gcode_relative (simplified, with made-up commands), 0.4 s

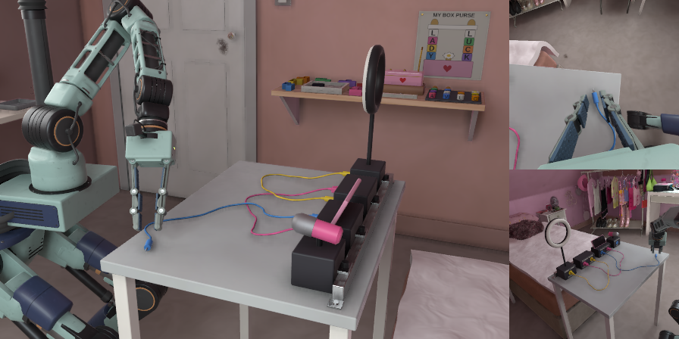R 361 -188 55, 14 -55 -82, -97 -25 0, 28. Base. Camera 799 -1041 488, -23 92 -33, 97 24 0

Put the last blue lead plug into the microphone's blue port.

G91 G1 X0.7 Y0.0 Z-6.2 A-0.1 B-0.2 C-0.2 S28.2
